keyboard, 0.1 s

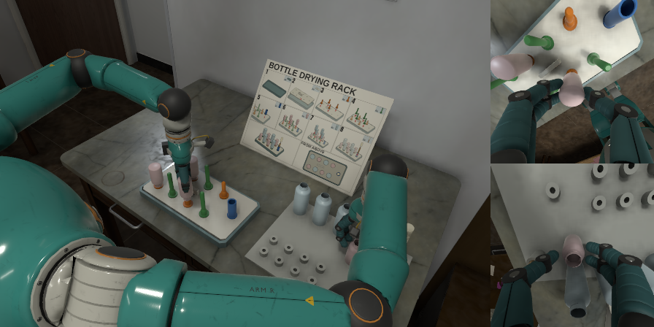R 275 676 485, -1 100 0, -77 0 63, 40, tips 0 -29 145, 12 28 147, -12 28 147. L -152 634 654, -1 100 0, 23 0 -97, 27, tips 0 23 145, 12 -21 146, -12 -20 147. Base. Camera 1508, 1 66 75, 100 -1 0

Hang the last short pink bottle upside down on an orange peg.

R> f2 x9 thumb 0 2 0 index 0 -2 0 middle 0 -2 0 L> f5 x15
